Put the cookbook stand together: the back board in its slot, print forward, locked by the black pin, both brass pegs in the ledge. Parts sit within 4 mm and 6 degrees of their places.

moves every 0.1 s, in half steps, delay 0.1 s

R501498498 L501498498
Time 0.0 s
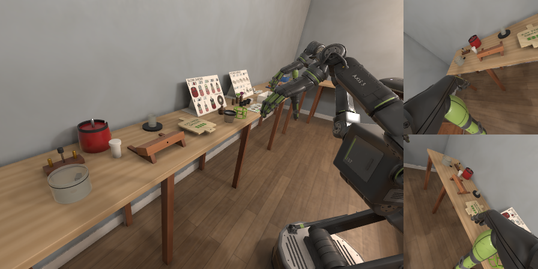C527 R613546505499600500400499506096t515488623i521606624m504606625r487607622l472604602e702531527 L572553408500600500600500494096t515512623i521394624m504394625r487393622l472396602e628542347

B502500499
B507501498
R499498497 B515502496
B523503494
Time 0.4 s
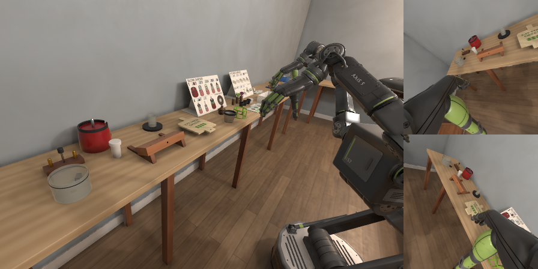C527 R612546506499600500400499507096t515488623i521606624m504606625r487607622l472604602e700531527 L570552409500600500600500493096t515512623i521394624m504394625r487393622l472396602e625542348

B531504492
B537504491
B543505489
B548506488
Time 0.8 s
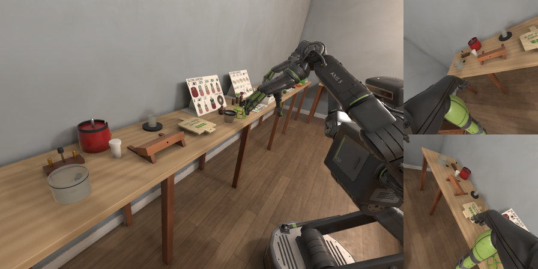C527 R598546507499600500400499510096t515488623i521606624m504606625r487607622l472604602e687531526 L553553412500600500600500490096t515512623i521394624m504394625r487393622l472396602e607542349

B553506486
B558506485
B561507485
B563507484
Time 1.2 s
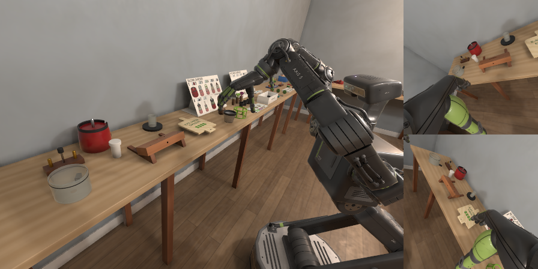C527 R577546511499600500401499514096t515488623i521606624m504606625r487607622l472604602e666531526 L527553417500600500599500486096t515512623i521394624m504394625r487393622l472396602e579542352

B564507483
B565507483
B566508483
B565508483
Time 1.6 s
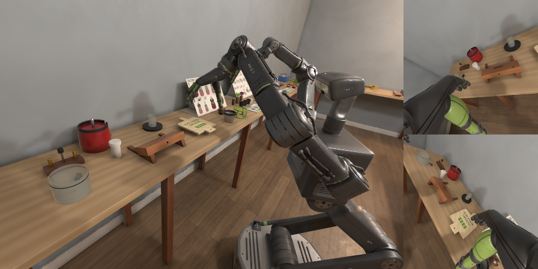C527 R553546516499600500402499519096t515488623i521606624m504606625r487607622l472604602e643531526 L499553425500600500598500481096t515512623i521394624m504394625r487393622l472396602e547542358

B563507484
B560506485
B556506485
B552506486
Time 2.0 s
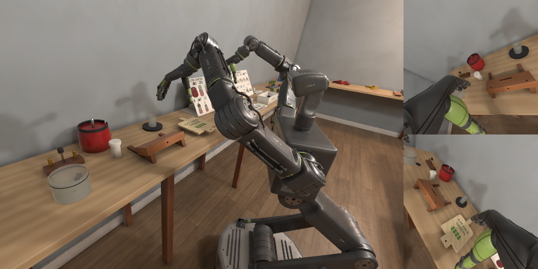C527 R530546522500600500403500524096t515488623i521606624m504606625r487607622l472604602e622531528 L472553434501600500597499476096t515512623i521394624m504394625r487393622l472396602e517542364

B547506488
B541505490
B534504491
B528503493
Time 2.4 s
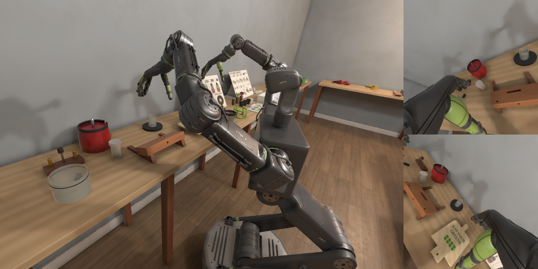C527 R515546527500600500404500527096t515488623i521606624m504606625r487607622l472604602e607531529 L454553441501600500596499473096t515512623i521394624m504394625r487393622l472396602e497542369

B521502495
B513502496
B506501498
hold
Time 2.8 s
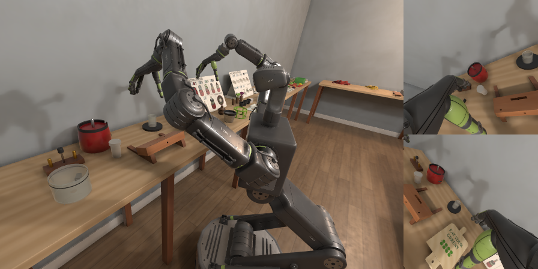C527 R510546529500600500404500528096t515488623i521606624m504606625r487607622l472604602e602531530 L448553443501600500596499472096t515512623i521394624m504394625r487393622l472396602e490542371

hold
hold
hold
hold
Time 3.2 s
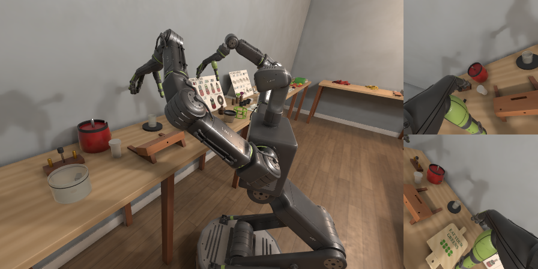C527 R511546529499600500404499528096t515488623i521606624m504606625r487607622l472604602e602531530 L448553443500600500596499472096t515512623i521394624m504394625r487393622l472396602e490542371

hold
L502498496
hold
hold
hold
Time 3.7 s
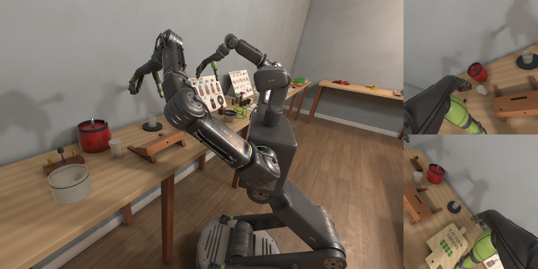C527 R510546529499600500404499528096t515488623i521606624m504606625r487607622l472604602e602531530 L448553443501600500596499472096t515512623i521394624m504394625r487393622l472396602e490542371

hold
Li501500500m501500500r500516501l500505502
Li502500500r500543492l502529507
Li502500500m502500500r502561465l506557491
Lr503546448l507557463
Ll504530455
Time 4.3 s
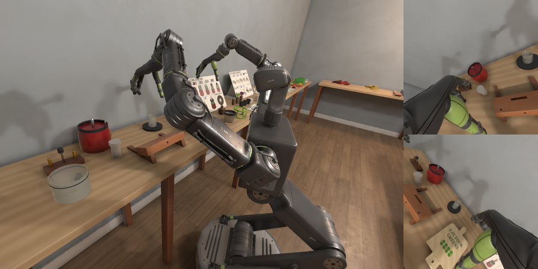C527 R510546529499600500404499528096t515488623i521606624m504606625r487607622l472604602e602531530 L448553443500600500596499472096t515512623i523395624m506394625r489452599l476445602e490542371

Lr501503482l500506469
Ll500500491
R501500498t500503501i500497501m500496500r500497500l500498501 Lt500497501i500504501m500504500r500499496l501500496
R498514508493510496500t500512501i500488501m500488500r500488500l500491505e491510513 L501510485501512503500t500488501i500515501m500512500
